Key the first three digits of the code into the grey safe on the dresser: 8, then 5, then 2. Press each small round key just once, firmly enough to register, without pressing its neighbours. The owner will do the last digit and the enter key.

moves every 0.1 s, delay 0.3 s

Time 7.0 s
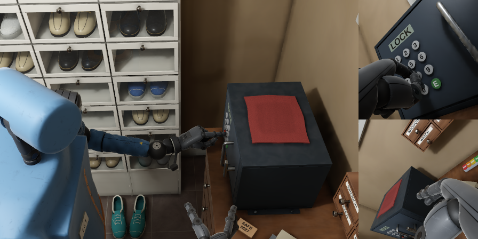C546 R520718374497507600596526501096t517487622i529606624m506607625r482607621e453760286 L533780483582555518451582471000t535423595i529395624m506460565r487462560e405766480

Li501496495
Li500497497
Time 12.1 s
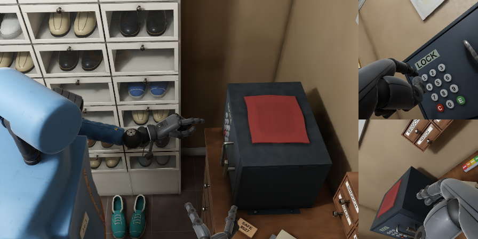C546 R520718374497507600596527501096t517487622i529606624m506607625r482607621e453760286 L511764483581556518450582471000t533442614i529390622m506461586r488466571e385755489

Lt495513496m500482499r498475499
Lt498507498r499489498
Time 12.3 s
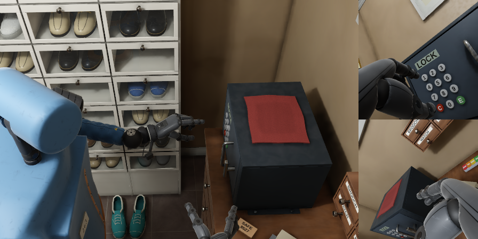C546 R520718374497507600596527501096t517487622i529606624m506607625r482607621e453760286 L511764483581556518450582471070t524494626i529394623m506420624r486433619e385755489

Lt499503499
Lm500498500
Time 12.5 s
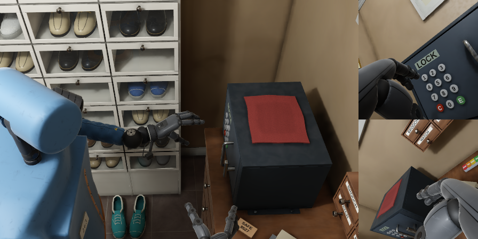C546 R520718374497507600596527501096t517487622i529606624m506607625r482607621e453760286 L511764483581556518450582471093t518508623i529394623m506402625r483400622e385755489

hold
hold
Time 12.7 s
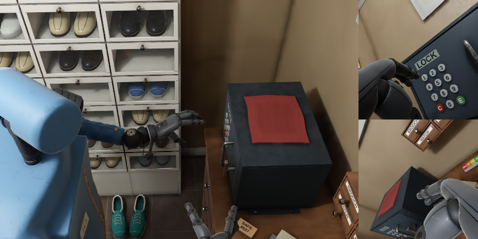C546 R520718374497507600596527501096t517487622i529606624m506607625r482607621e453760286 L511764483581556518450582471096t517512622i529394623m506394624r482394621e385755489

hold
hold
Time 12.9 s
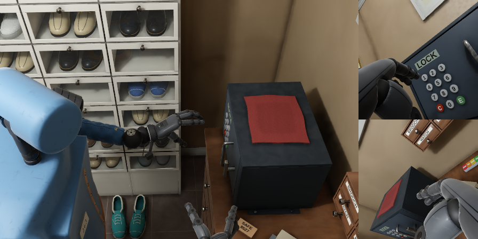C546 R520718374497507600596527501096t517487622i529606624m506607625r482607621e453760286 L511764483581556518450582471096t517513622i529394623m506393624r482393621e385755489

hold
hold
